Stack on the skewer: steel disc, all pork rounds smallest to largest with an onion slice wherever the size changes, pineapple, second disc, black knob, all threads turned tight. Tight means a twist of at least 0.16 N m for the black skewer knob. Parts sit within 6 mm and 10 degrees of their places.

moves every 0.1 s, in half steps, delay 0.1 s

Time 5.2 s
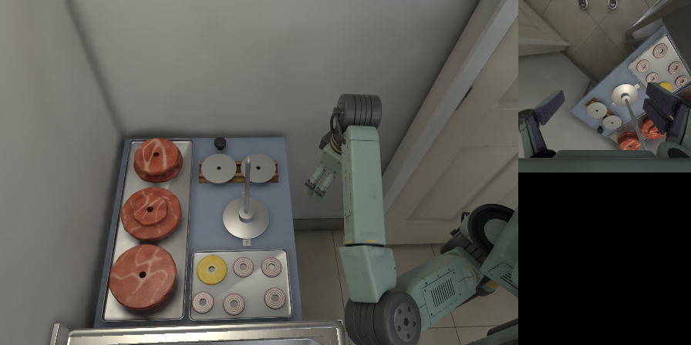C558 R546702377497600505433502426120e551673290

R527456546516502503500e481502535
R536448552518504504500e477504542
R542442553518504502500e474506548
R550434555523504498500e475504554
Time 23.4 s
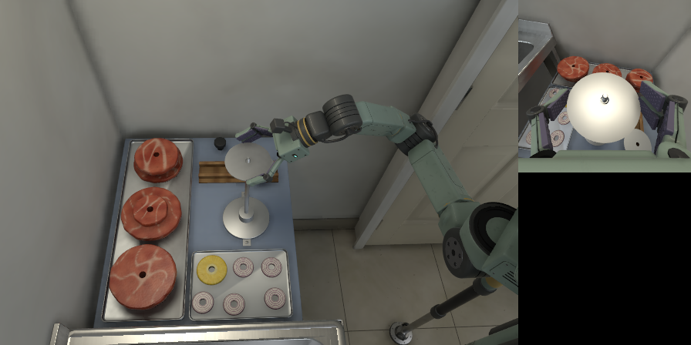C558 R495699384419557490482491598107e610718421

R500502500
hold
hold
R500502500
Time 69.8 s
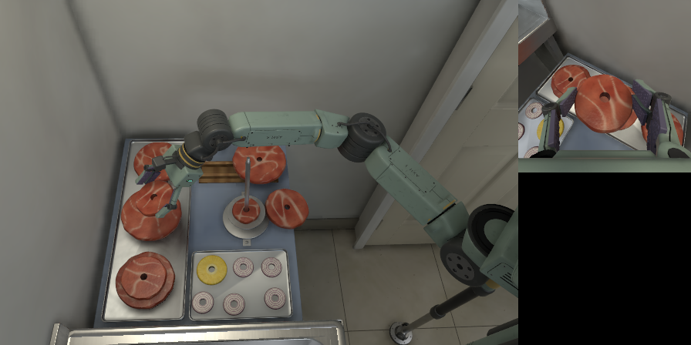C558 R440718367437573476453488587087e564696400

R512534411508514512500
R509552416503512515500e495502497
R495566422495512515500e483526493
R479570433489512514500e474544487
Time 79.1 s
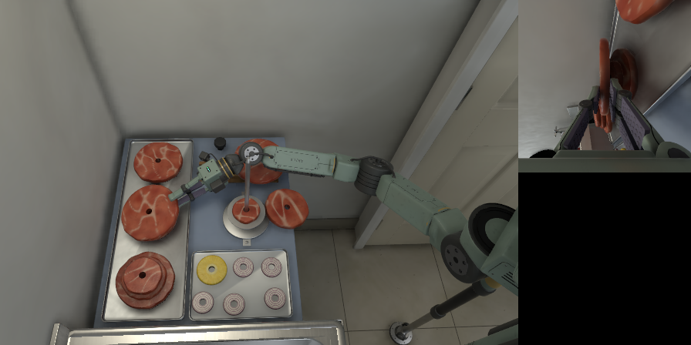C558 R446756390416528455525596514015e588745407

R502448502
R521438508497504504500
R545436519496510507500
R571460531498516512500e588514528
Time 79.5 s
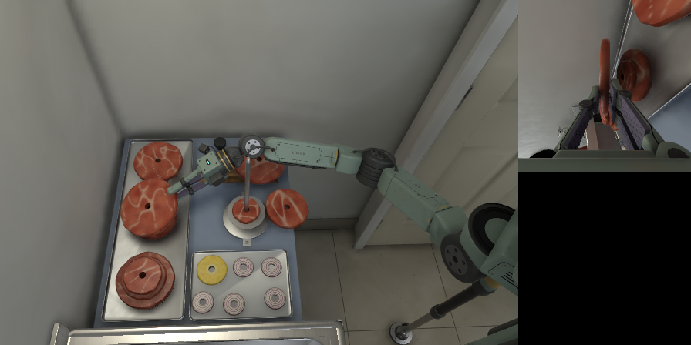C558 R449744392414528457525596513015e593739412

R591488537497520514500e610530522
R600500538496522511500e622530514
R600498538498522512500
R598498538500520512500
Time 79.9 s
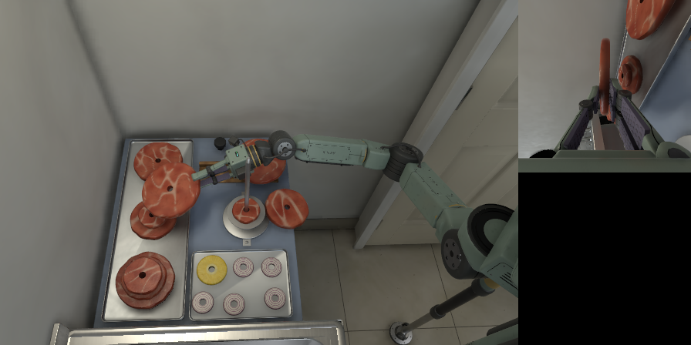C558 R469741400406521471519598508015e619743416

R600500540500520512500
R598506540500520510500
R596514540500520510500
R596522540502518511500
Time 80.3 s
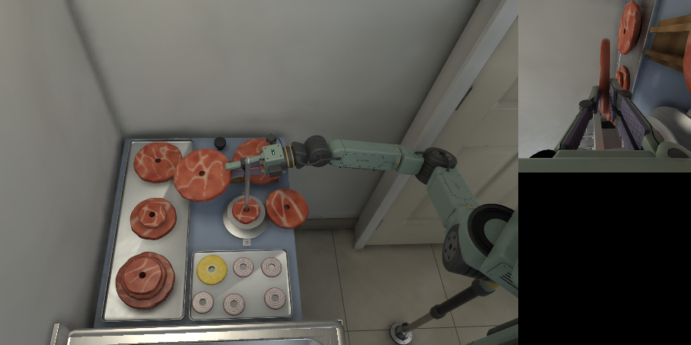C558 R491743408402514487513599506015e644749410

R593526537504516511500
R594526541502516513500
R593522543500516512500
R592520549496516511500
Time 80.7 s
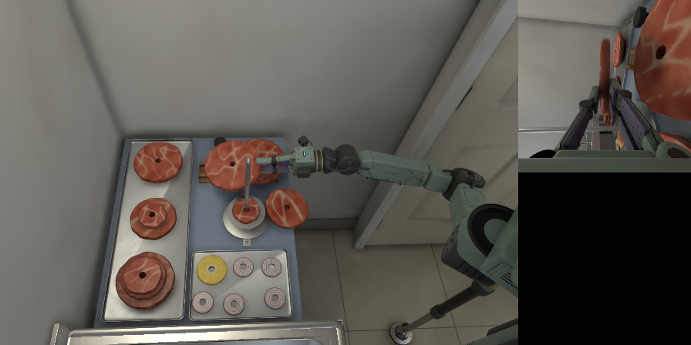C558 R512748417400506500506600506015e664756397

R588522548493516515500
R571532541495514513500
R551540529496510511500
R529538518496506507500
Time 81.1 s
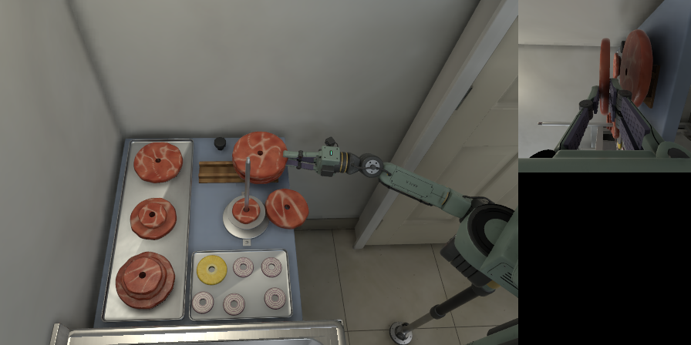C558 R529753425401499510499600502015e671767381

R509526508
R500514502
hold
hold
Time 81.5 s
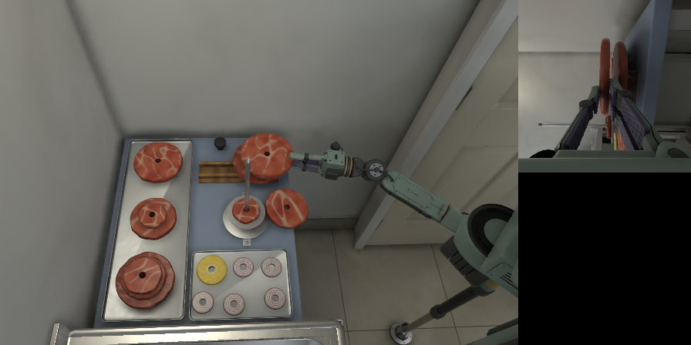C558 R533759428401497513497600500015e669775373

R500498500501500504500
hold
hold
hold
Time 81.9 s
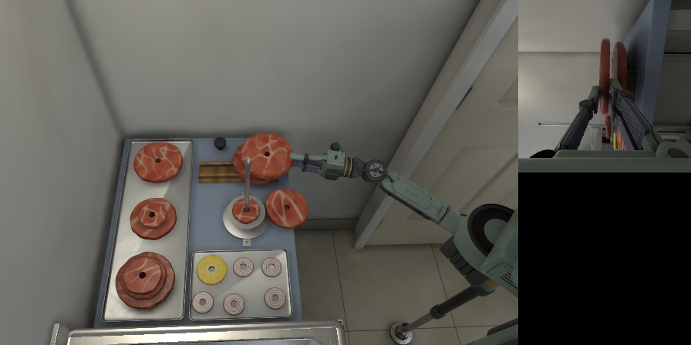C558 R533759428401496513496600500015e669776372

hold
hold
R498496498
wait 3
R500504498
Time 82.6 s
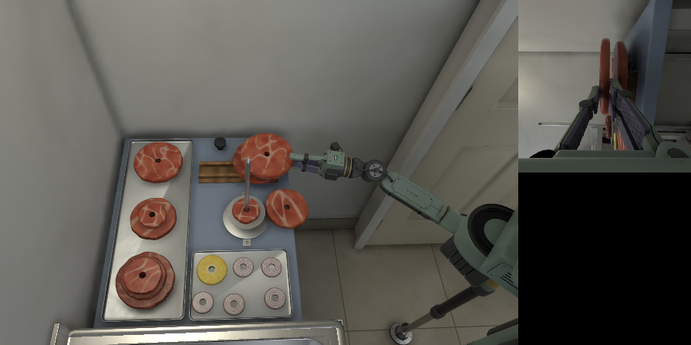C558 R533759428401496513496600500015e669776372

R500510498
R498514500
R498514500500500500519
hold
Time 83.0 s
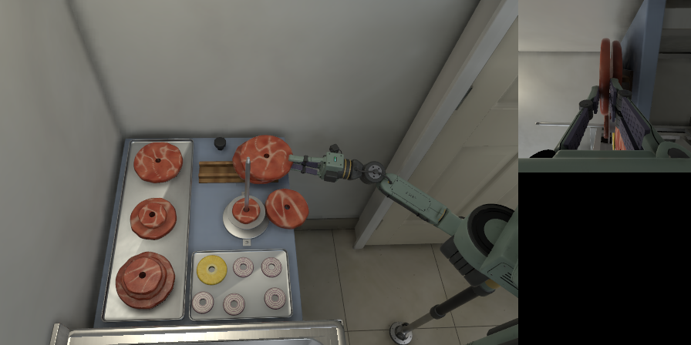C558 R532762427401497513497600500018e668777370

R500502500
hold
hold
hold
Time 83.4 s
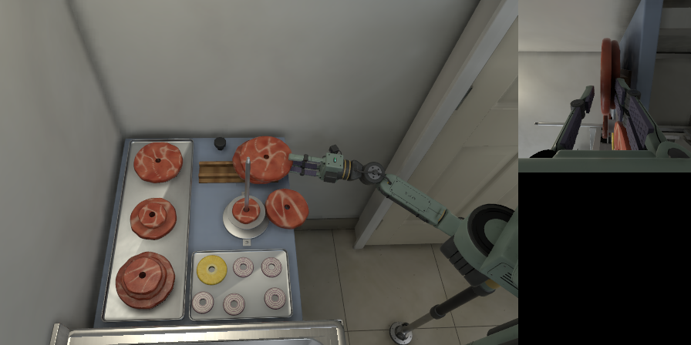C558 R532762427401496513496600500035e668777370

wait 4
R500502500
hold
hold
hold
R515500499
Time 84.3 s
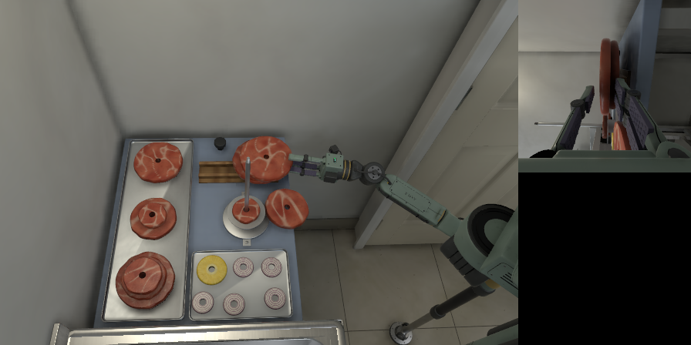C558 R532763427401496513496600500035e668778370

R529498498e515502476
R544486495e526496473
R547470489502498498500e533488478
R528454483513492498500e522484500
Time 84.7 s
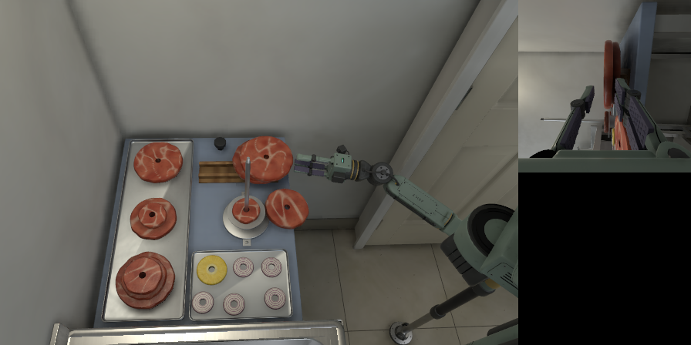C558 R540761426401496513497600501035e671778366

R498444479525486497540e505484527
R472444478531484498540e487484546
R456452477533482498540e474486556
R447458477533482498540e465486562
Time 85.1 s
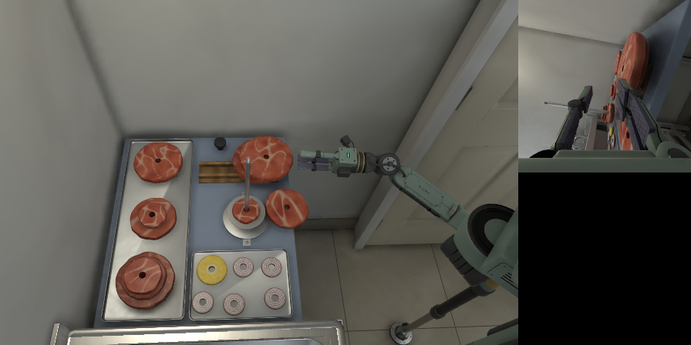C558 R537748421400497500498597522048e671773374

R441466478533482498540e459484563
R439474478531484498537e453484560
R435480477531484498500
R429488476533482498500
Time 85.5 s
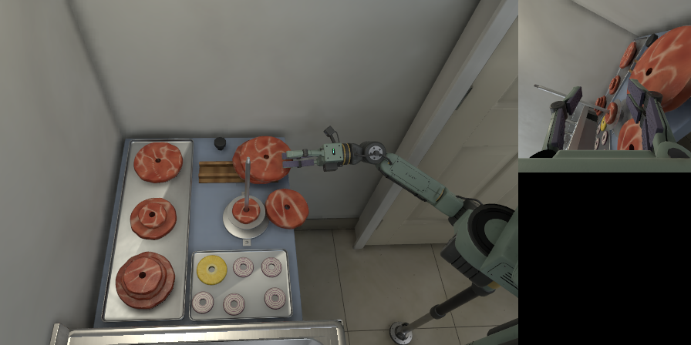C558 R525742417401501488495591542079e664770384

R425496475533482498500
R425502477533482500500
R425506477533482500500
R425508477531484500500
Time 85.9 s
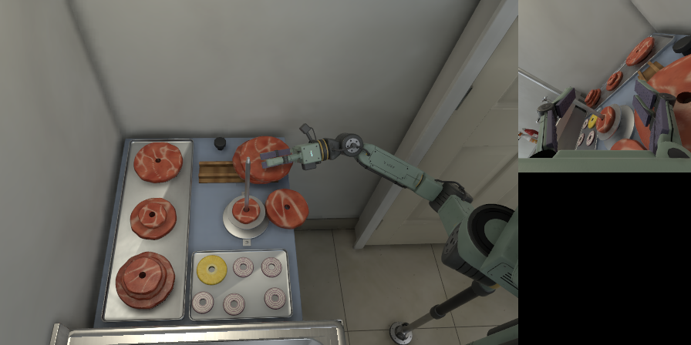C558 R506742411404507473487575565093e647765399

R425506477533484498500
R429506478533484498500
R427504477533482498500
R429506478531482498500
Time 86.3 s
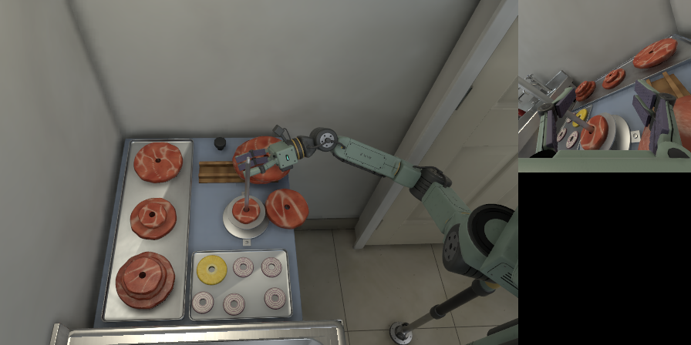C558 R490743406408516463478557579093e631758408

R427508475531484498500
R426514473531484498500
R426518471533484496500
R426520471533484498500
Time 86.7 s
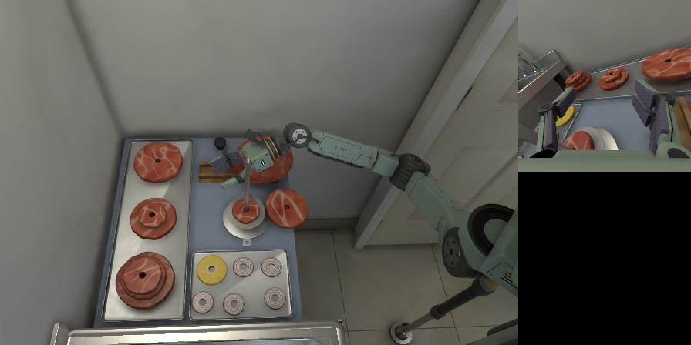C558 R475745401414526456468540586093e617751412

R428518471533484498500
R430514474531484498500
R430512474533484498500
R433510476533484496500
